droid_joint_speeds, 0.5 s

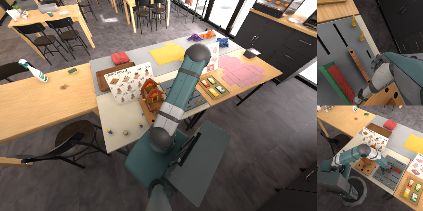R joints 80 48 101 40 109, 171 -469 90, 57 3 -82, -80 21 -55, 68, tips 16 -13 123, 23 69 99, 5 71 104. Torso joints 726. Base. Head -51 58. Camera -16 119 864, 34 -41 -85, -77 -63 0

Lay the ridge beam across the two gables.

[-0.01, 0.19, -0.15, -0.01, 0.36, 0.29, 0.000, 0.000, 0.000, 0.000, 0.000, 0.000, 0.000, 0.000, 0.000, 0.000, 0.000, 0.000, 0.000, 0.00, 0.00]
